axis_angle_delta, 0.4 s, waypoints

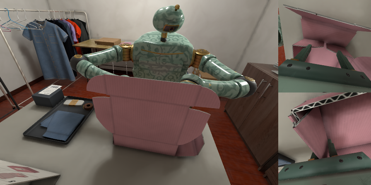R 541 -159 779, 38 0 -92, 1 100 0, 22. L 536 114 836, -1 0 -100, 100 0 -1, 85. Base. Camera 967 -9 1266, -83 -13 -54, -17 98 4

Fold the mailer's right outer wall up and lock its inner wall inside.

right position: 0.1 -0.3 -1.6; rotation: 0.42 0.91 0.00 0.5; gripper: 1.2
left position: 0.1 0.1 -1.0; rotation: 0.37 0.91 0.17 0.8; gripper: 8.6
base: 0.0 0.0 0.0
